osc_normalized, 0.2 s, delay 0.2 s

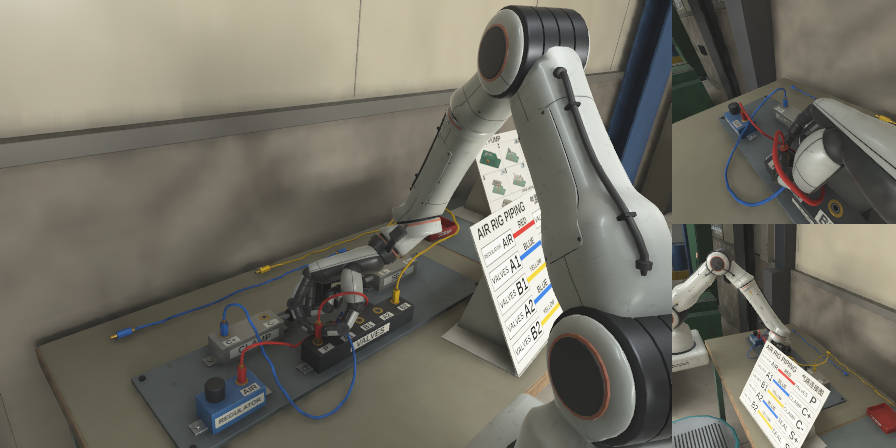R 538 -42 68, -28 51 -81, 87 49 1, 0, tips 26 51 154, 26 81 158, 9 64 89, -15 61 80, -31 59 72. Base. Camera 3 441 627, 66 -63 -42, -67 -74 5

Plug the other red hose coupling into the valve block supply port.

[0.001, 0.002, -0.015, 0.000, 0.000, 0.000, 1.00, 0.000, 0.000, 0.000, 0.000, 0.000, 0.000, 0.000, 0.000, 0.000, 0.000, 0.000, 0.000, 0.000, 0.000, 0.000, 0.000, 0.000, 0.000]
